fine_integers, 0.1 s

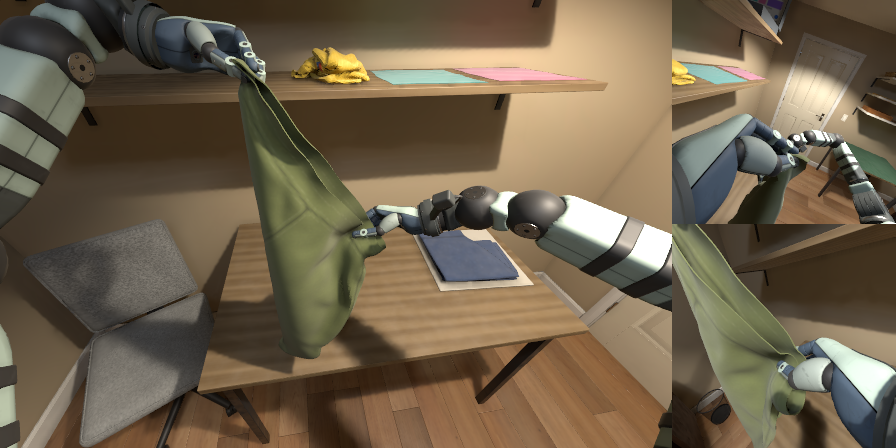R 476 -79 1205, -34 77 -54, 91 41 0, 0, tips 19 56 96, 17 69 108, 4 35 103, -11 56 102. L 473 62 1477, -72 -60 -34, -64 77 -1, 0, tips 10 -32 105, 18 -41 105, 3 -42 106, -11 -39 102. Base. Head -5 38. Camera 142 -6 1514, 78 -7 -62, -8 -100 0
47617,-7941,120456,-12066,-18549,-6605,0,1913,5560,9606,1733,6922,10801,410,3495,10319,-1084,5568,10233,47270,6195,147743,6575,-18357,4716,0,981,-3202,10493,1822,-4068,10505,318,-4229,10639,-1073,-3864,10221,0,0,0,-846,6623

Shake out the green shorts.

47697,-9762,121782,-12902,-18915,-6458,0,1622,6418,8999,1730,6428,10807,422,2858,9932,-1082,5575,10230,47316,7768,147161,7573,-18070,5401,0,1744,-6564,8686,1520,-2049,9456,435,-3049,9954,-1038,-3866,10254,-6,6,1,-847,6623
